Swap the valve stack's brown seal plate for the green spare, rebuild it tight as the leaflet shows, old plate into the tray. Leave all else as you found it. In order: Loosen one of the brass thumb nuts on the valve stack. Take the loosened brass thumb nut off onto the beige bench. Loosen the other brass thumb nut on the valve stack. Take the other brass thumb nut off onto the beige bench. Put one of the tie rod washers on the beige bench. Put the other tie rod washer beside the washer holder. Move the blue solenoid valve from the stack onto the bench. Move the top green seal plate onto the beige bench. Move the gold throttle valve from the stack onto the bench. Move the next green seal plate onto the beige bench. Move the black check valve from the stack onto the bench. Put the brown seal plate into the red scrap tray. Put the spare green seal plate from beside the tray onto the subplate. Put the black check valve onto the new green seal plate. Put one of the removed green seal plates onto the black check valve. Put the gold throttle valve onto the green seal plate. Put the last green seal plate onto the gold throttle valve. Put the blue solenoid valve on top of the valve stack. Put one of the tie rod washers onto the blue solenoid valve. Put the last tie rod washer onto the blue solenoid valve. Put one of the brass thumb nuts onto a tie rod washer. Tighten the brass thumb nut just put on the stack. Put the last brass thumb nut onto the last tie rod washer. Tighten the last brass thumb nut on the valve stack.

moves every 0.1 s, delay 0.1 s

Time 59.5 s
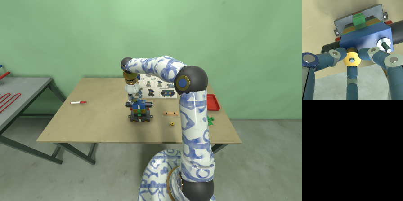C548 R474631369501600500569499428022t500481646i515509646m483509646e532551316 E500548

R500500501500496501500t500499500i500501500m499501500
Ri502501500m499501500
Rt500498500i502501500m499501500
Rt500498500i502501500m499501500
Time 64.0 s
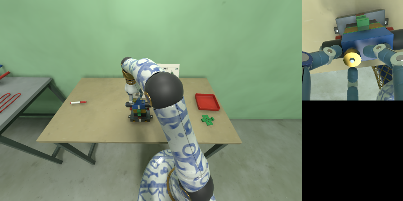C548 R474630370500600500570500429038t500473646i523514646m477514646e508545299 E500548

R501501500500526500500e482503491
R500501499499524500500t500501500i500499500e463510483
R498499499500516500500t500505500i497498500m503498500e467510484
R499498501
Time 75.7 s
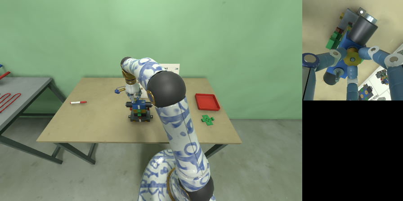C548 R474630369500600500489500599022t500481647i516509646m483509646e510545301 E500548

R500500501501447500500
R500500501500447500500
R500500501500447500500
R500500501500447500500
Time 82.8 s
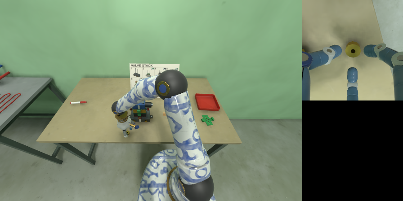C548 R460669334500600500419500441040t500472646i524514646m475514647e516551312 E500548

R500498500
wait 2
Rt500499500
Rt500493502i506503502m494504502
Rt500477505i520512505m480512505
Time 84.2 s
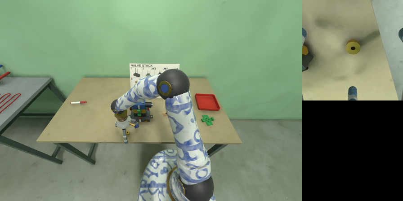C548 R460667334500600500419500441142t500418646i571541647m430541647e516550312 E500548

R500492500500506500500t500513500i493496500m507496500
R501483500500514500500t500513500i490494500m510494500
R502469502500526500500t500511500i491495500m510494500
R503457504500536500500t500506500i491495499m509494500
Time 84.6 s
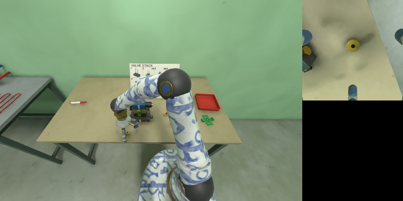C548 R460664334500600500414500450131t500429647i565537647m436537647e517548309 E500548

R505450506500541500500t500505500i491495499m510494500
R508448510499543500500t500504500i491495500m510494500
R512450515499545500500t500505500i490494500m510495500
R516453520499545500500t500506500i489494500m510495500
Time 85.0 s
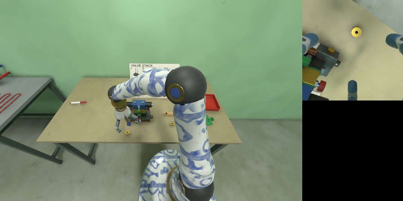C548 R463644337500600500400500506108t500436647i554531647m448530647e521540298 E500548

R520458525499545500500t500508500i490494500m510494500
R524463531499545500500t500508500i490494499m510494498
R528472537500545499500t500508500i490494495m510494494
R531481540500544499500t500508500i490494491m510494490
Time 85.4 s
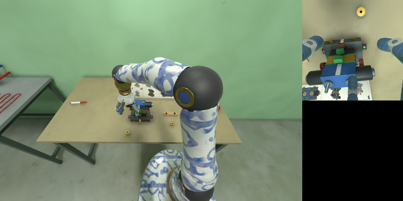C548 R471625348499600500426500567085t500444647i542524647m459524647e524537292 E500548

R532492540500543500500t500508500i489494488m511494488
R531501538500541500500t500511496i490494490m510494491
R524507529500532500500t500512492i490494494m510495495
R515510518500521500500t500512489i491495498m509495498
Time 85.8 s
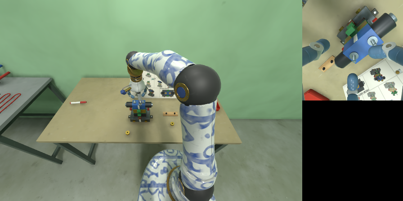C548 R484621364500600500481500598058t500454646i528516635m472516634e525539297 E500548

R507507508501511499500t500511489i495497499m505497499
Rt500510493i496498500m503498500
R500500500t500508497
Rt500506499
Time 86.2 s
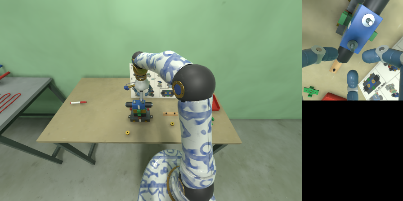C548 R488624369500600500502500600036t500470633i521512633m480512633e525540300 E500548

Rt500505500
R500501500t500497501i499499499m501499499
R500506500500500501500t500503500i499500500m501500500
R500512500
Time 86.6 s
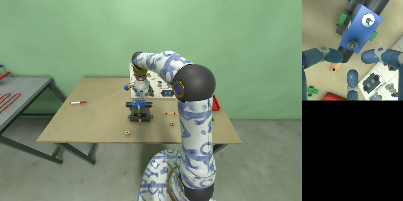C548 R488624369500600500501500600030t500475633i519511633m481511633e525540300 E500548

R500516499
R499518499
R499518500
R500517500
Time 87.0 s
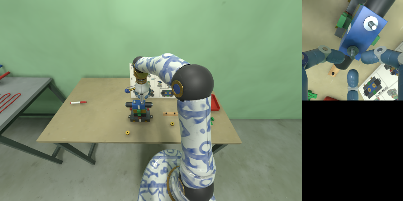C548 R488630369500600500502500600028t500478633i519511633m481511633e525541301 E500548

R500513500
R500509500
R500506500
R501505500
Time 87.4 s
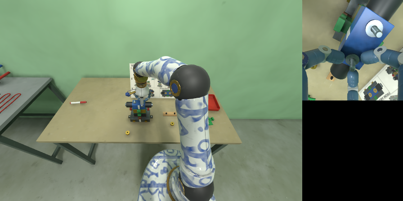C548 R487636369500600500501500600028t500478633i519511633m481511633e524542303 E500548

hold
Rm499500500
Rt500502500i497498500m502498500
Rt500504500i496497500m504497500
Rt500504500i496497500
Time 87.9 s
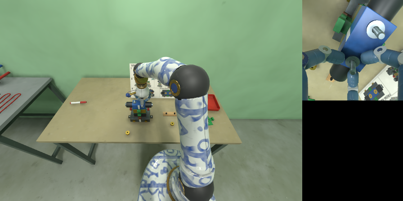C548 R488637369500600500501500600027t500479632i518511633m482511632e524543304 E500548

Rt500504500i496497500m504497500
Rt500504500i496497500m504498500
Rt500501500i498499500m504498500
Rt500501499i497498498m503498498
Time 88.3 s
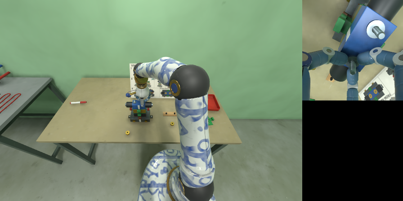C548 R488637369500600500501500600017t500483633i514508633m486508633e524543304 E500548

Rt500502497i495497496m504497496
Rt500502498
Rm504498497
hold
Rt500503499m505498497
Ri494497497m506498497
R500499500t500504498i493497496m507497496
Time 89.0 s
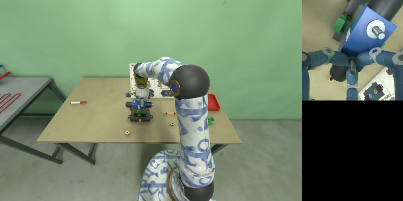C548 R488637369500600500501500600016t500483632i513507632m486507632e524543304 E500548

R500496500
R500492500t500505497i492496494m508496495
R500488500i491495494
R500485500t500506497m509495494
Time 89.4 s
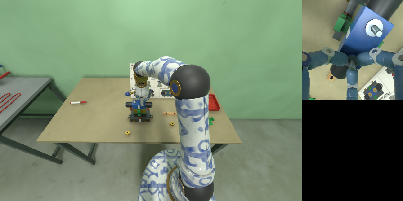C548 R488635369500600500501500600016t500483632i513507632m486507632e525542303 E500548

R500483500t500507496i490494493m510495493
R500481499
R501476498t500508495i489494491m511494492
R504477495
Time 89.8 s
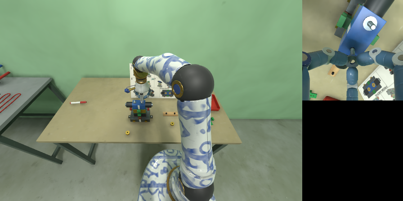C548 R488627369500600500501500600016t500483632i513507632m486507632e525541301 E500548

R513493483t500509494i487493490m513494491
R521512471
R524524467i487492490m514493490
R524531468
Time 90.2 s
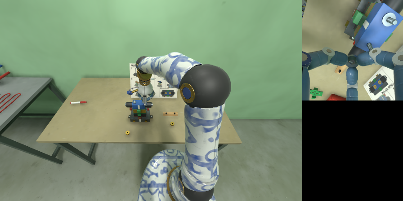C548 R494627360499600501501499600016t500483632i513507632m486507632e528537293 E500548

R520536470
R516540473
R511544478
R508547482
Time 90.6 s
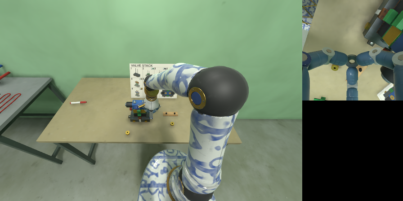C548 R502643348499600500501500600016t500483632i513507632m486507632e531534287 E500548

R506548485
R505549486
R504547488500500499500
R504543491
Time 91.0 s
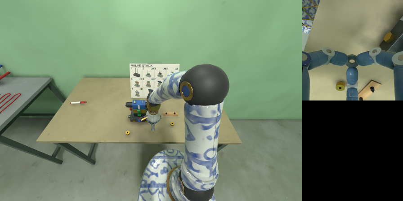C548 R504665341500600500501500600016t500483632i513507632m486507632e529537295 E500548

R503534494
R502524497
R501516499
R500512499
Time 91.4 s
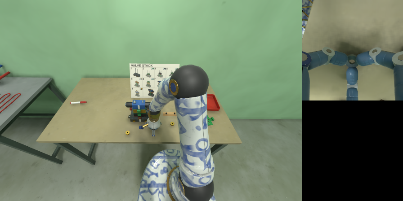C548 R505678339500600500501500600016t500483632i513507632m486507632e525543305 E500548

R500509500
R500506500
R500503500
hold
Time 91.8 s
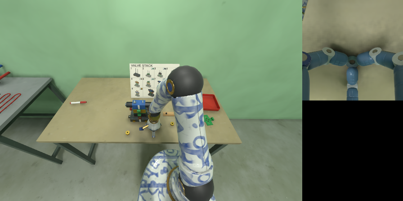C548 R505681339500600500501500600016t500483631i513508632m486508632e523546308 E500548

hold
Rt500507496i491494493m510495493
Rt500502499i497498498m503498498
Rt500499500i501500500m499500500
Rt500498500i501501500m499501500
Rt500497500i502501500m498501500
Rt500497500i503502500m497502500
Rt500497500i504502500m496502500
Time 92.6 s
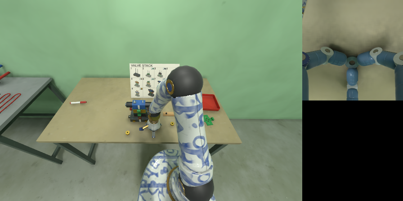C548 R505682339500600500501500600019t500481631i514508632m485508632e523546308 E500548

Ri504503501m496502501
Ri504502501m497502501
Ri503502501
hold
hold
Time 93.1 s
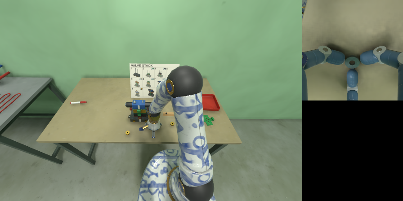C548 R505682339500600500501500600027t500479631i519511632m482510632e523546308 E500548

R500499500i501501501m499501501
R500493500e507496496
R500484500
R499471501t500500501
R497460503
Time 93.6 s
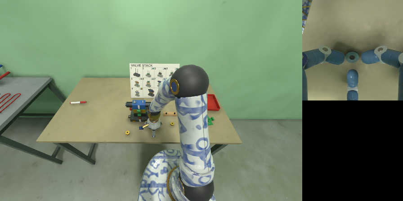C548 R505677339500600500501500600028t500478631i519511633m481511633e525544306 E500548

R494454505
R491453508
R487453512
R485454515
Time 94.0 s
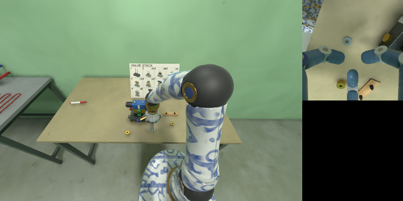C548 R502657342500600501501499600028t500478632i519511633m481511633e529536293 E500548

R481456517
R479459519
R477462522
R474464524
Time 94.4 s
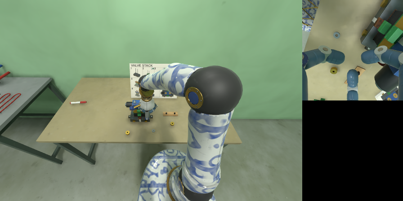C548 R494639349501600500501500600028t500478632i519511633m481511633e529534288 E500548

R471467527
R470471528500500501500
R469478529
R470485528
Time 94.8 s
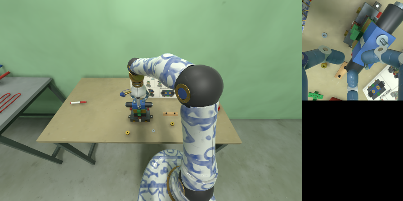C548 R482625361500600500502500600028t500478632i519511633m481511633e526538294 E500548

R477495522
R485503514
R493504507
hold
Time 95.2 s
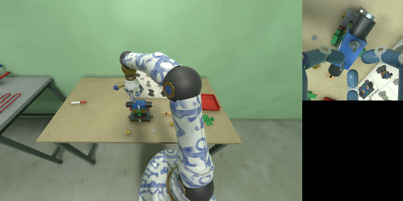C548 R474623369500600500501500600028t500478632i519511633m481511633e520544304 E500548

hold
hold
R500505500
R500511500
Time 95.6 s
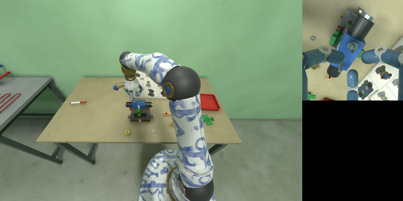C548 R474624369500600500501500600028t500478632i519511633m481511633e520544304 E500548

R500516500
R500518500
R500518500
R500518500
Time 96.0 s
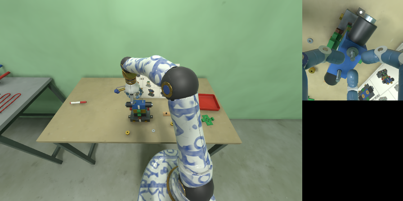C548 R473631369500600500501500600028t500478632i519511633m481511633e519545305 E500548

R500514500
R501509500
R501506500
R500504500
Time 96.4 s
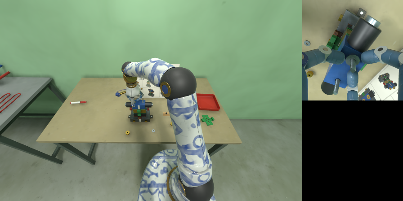C548 R474636369500600500501500600028t500478632i519511633m481511633e519546307 E500548

R500502500
R500501500
hold
Rt500502500i498498500m502499500
Rt500504500i496497500m504498500
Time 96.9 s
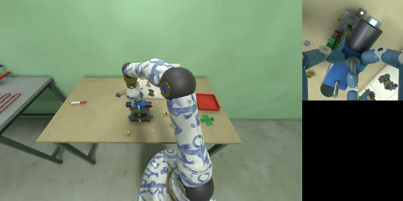C548 R474637369500600500501500600028t500478632i519511633m481511632e518546307 E500548

Rt500504500i496497500
Rt500504500i496498500m504498500
Rt500503500i495498500m504497500
Rt500503500i496498500m504497500
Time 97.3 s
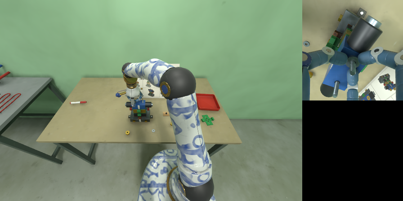C548 R474637369500600500501500600018t500483632i515509633m485509632e518546307 E500548

Rt500499500i499500500m500499500
Rt500502498i496497497m504498497
Ri496497496
Rt500504499i495497497m506497497
Rt500503499
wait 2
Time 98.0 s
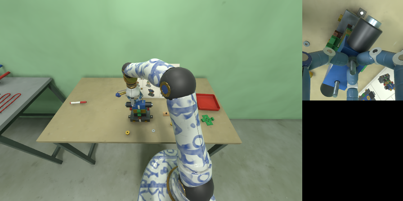C548 R474637369500600500501500600016t500484632i514508633m486508633e518546307 E500548

R500496500
R500492500
R500488500t500503498i494497496
R500485499t500504498i493497496m506497496
R500483500
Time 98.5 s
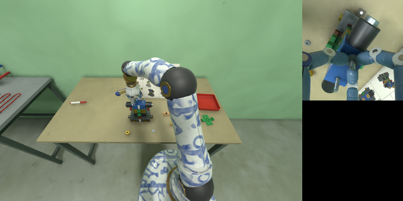C548 R474634369500600500501500600016t500484632i514507633m487508633e519546306 E500548

R501481500t500505497i492496495m508496495
R501476500
R503474499t500506496i491495493m509495493
R516484495
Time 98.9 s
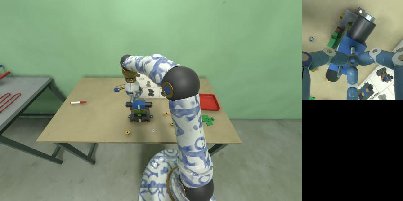C548 R474625369500600500501500600016t500484632i514508633m487508633e520544304 E500548

R532497491t500507495i489494492m510494492
R544507487
R547512486t500508495i488493492m512494492
R547516486t500509494i487493491m513493491
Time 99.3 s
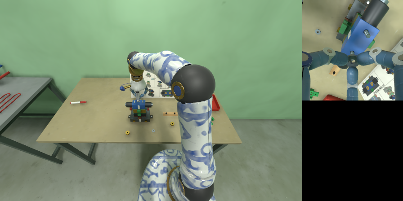C548 R485623366499600500501500600016t500484632i514507633m486507633e526539298 E500548

R547518487
R546520487t500510493i486492489m514493489
R545523488
R542528489
